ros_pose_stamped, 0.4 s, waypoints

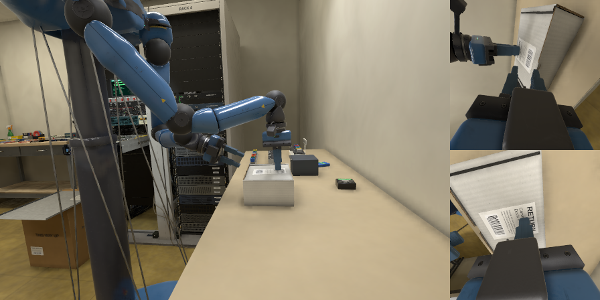R 581 -2 103, 3 0 -100, 100 -2 3, 0. L 443 6 128, 91 -2 -42, -42 0 -91, 30. Base. Camera 545 -862 304, -17 97 -16, 99 16 -6
right_pose: {position: {x: 0.5810, y: -0.0016, z: 0.1027}, orientation: {x: 0.715, y: 0.699, z: 0.010, w: 0.008}}
right_gripper: {position: 0.0000}
left_pose: {position: {x: 0.4431, y: 0.0061, z: 0.1282}, orientation: {x: -0.590, y: 0.600, z: -0.389, w: 0.376}}
left_gripper: {position: 0.0303}
base: {forward: 0.0000, left: 0.0000, turn_left: 0.000}

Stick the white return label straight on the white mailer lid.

right_pose: {position: {x: 0.5476, y: -0.0007, z: 0.0951}, orientation: {x: 0.715, y: 0.699, z: 0.010, w: 0.008}}
left_pose: {position: {x: 0.4166, y: 0.0602, z: 0.1611}, orientation: {x: -0.605, y: 0.614, z: -0.363, w: 0.354}}
left_gripper: {position: 0.0902}
base: {forward: 0.0001, left: 0.0000, turn_left: 0.000}
